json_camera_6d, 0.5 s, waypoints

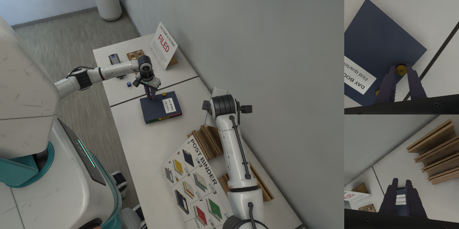R 162 -27 720, 10 -3 99, -21 98 5, 18. L -126 -108 1040, 1 52 86, -89 -38 24, 22. Base. Camera 887, -1 -51 -86
{"right": {"position": [0.162, -0.027, 0.720], "rotation": [0.972, 0.216, -0.093, -0.212, 0.976, 0.047], "gripper": 0.018}, "left": {"position": [-0.126, -0.108, 1.040], "rotation": [-0.451, 0.768, -0.455, -0.892, -0.380, 0.243], "gripper": 0.022}, "base": [0.000, 0.000, 0.000]}

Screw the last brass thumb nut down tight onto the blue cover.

{"right": {"position": [0.162, -0.026, 0.720], "rotation": [0.972, 0.215, -0.098, -0.211, 0.976, 0.048], "gripper": 0.018}, "left": {"position": [-0.126, -0.108, 1.040], "rotation": [-0.998, 0.061, -0.023, -0.064, -0.854, 0.516], "gripper": 0.000}, "base": [0.000, 0.000, 0.000]}
